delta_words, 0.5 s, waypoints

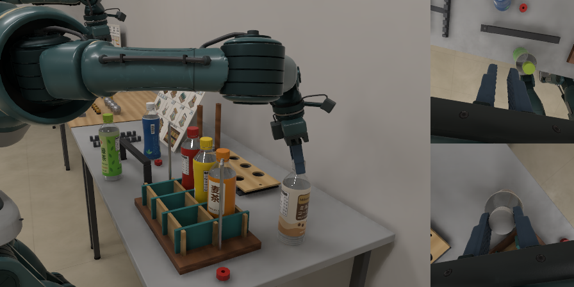R 201 320 770, 25 97 -1, -3 0 -100, 31. L -350 150 1179, 10 98 14, 47 8 -88, 16. Base. Camera 1262, 1 33 94, 100 -2 0

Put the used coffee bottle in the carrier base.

R up 24 close 31 L right 0 B500500500
